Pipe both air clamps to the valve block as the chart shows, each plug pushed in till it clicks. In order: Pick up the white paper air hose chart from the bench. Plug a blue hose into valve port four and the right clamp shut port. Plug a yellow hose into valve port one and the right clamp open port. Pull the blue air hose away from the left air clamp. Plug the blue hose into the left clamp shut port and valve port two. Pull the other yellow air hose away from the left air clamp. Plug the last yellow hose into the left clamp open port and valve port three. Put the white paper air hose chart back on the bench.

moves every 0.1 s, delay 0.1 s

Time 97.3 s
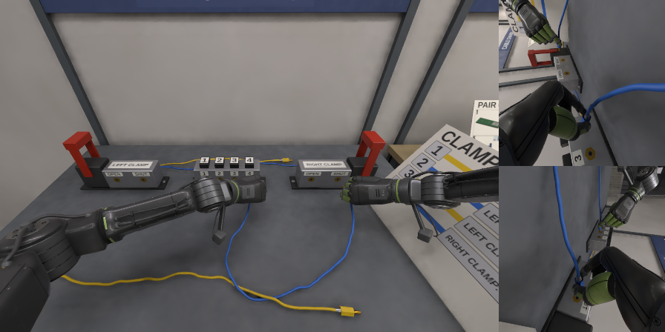C537 R577617368494564576400501491002t517536624i516561626m507545562r490543556l478542551e608528286 L504619372496564577400500495004t513468625i516443627m507455563r490457556l478458551e414582300 E500537

R499499483 L499500482 B517500501
R499499483 L499499482 B517500500
R499499482 L500499483 B517500500
R500499482 L500499482 B517500500
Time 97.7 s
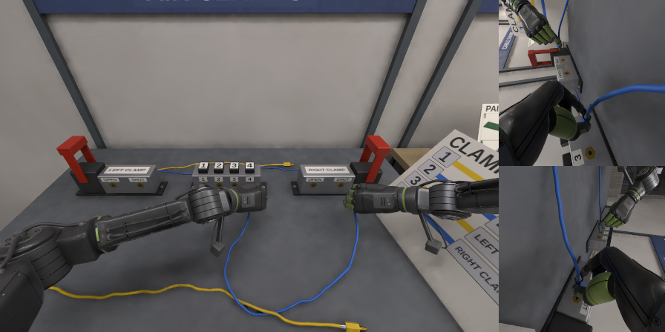C537 R577618361494564576400501491002t517536624i516561626m507545562r490543556l478542551e613527281 L504619364496564577400500495004t513468625i516443627m507455563r490457556l478458551e412585298 E500537

R500498481e507497489 L499499482 B517500500
R499498482e506496489 L499499483 B517500500
R499499483e507498489 L499499483 B516500500
R499499484e507500489 L499499483 B516500500
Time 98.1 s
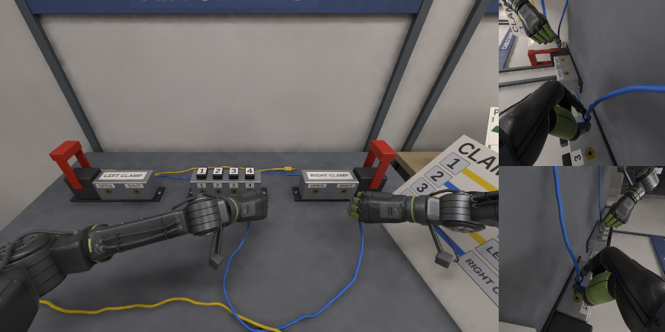C537 R577617353494564576400501491002t517536624i516561626m507545562r490543556l478542551e616525275 L504619357496564577400500495004t513468625i516443627m507455563r490457556l478458551e410587296 E500537

R499499483e507499488 L499499483 B516500500
R499499484e506499489 L499499484 B515500500
R499499485e506499490 L500499485 B514500500
R499499486e506500490 L500499486 B513500500
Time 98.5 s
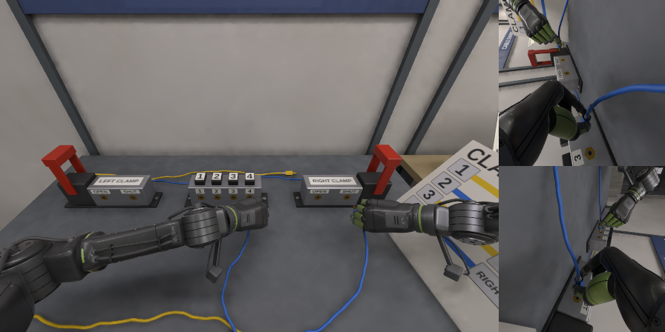C537 R577617347494564576400501491002t517536624i516561626m507545562r490543556l478542551e620525270 L504619350496564577400500495004t513468625i516443627m507455563r490457556l478458551e408589294 E500537

R500498487e505500491 L499499487 B512500500
R500499488e504499492 L499499488 B511500500
R499498489e504499492 L499499489 B510500501
R499499490500501499500e503500493 L499499490 B509500501
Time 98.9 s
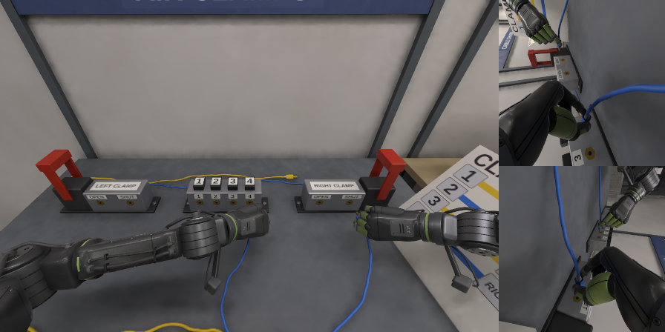C537 R577617342494564576400501491002t517536624i516561626m507545562r490543556l478542551e622525266 L504619345496564577400500495004t513468625i516443627m507455563r490457556l478458551e407590293 E500537

R499499491 L499499491t504481494i503518493 B508500500
R499499492500500500500 L499499492 B507500499
R499498494 L499499494 B505500500
R499499495 L499499495 B504500500
